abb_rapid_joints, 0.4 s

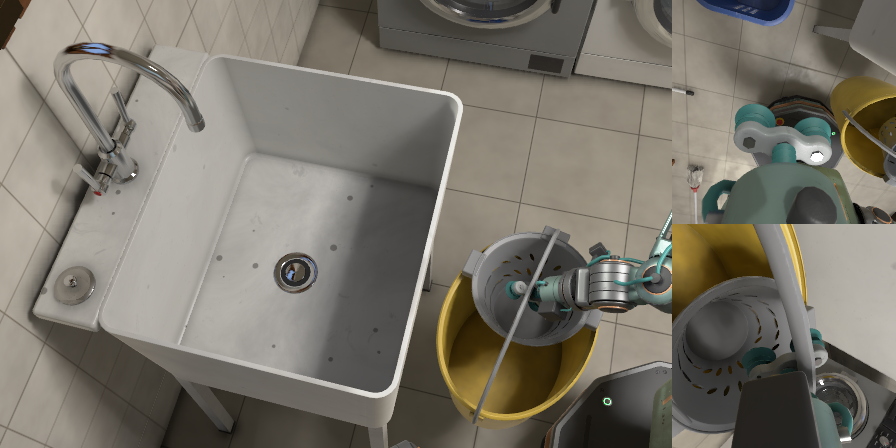R joints 165 29 66 135 69 -19 -73, 419 -171 712, 63 -8 -77, 77 -8 63, 40. L joints 156 7 6 58 -47 -102 49, 544 226 863, 0 0 -100, 0 -100 0, 40. Torso joints 160. Camera 507 353 1989, 19 -41 -89, -96 -26 -8
T_ROB_R: MoveAbsJ [165.1,29.0,65.7,135.5,68.5,-18.8,-72.8], vmax, fine, tool0;
T_ROB_R: g_MoveTo 40.0;
T_ROB_L: MoveAbsJ [155.6,6.8,6.0,58.0,-46.7,-101.9,48.8], vmax, fine, tool0;
T_ROB_L: g_MoveTo 40.0;
Set_torso [160.4];

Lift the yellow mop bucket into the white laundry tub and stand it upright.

T_ROB_R: MoveAbsJ [165.0,29.0,65.7,136.0,68.4,-18.6,-72.3], vmax, fine, tool0;
T_ROB_L: MoveAbsJ [155.9,6.5,5.0,59.1,-47.7,-100.7,49.1], vmax, fine, tool0;
Set_torso [203.7];
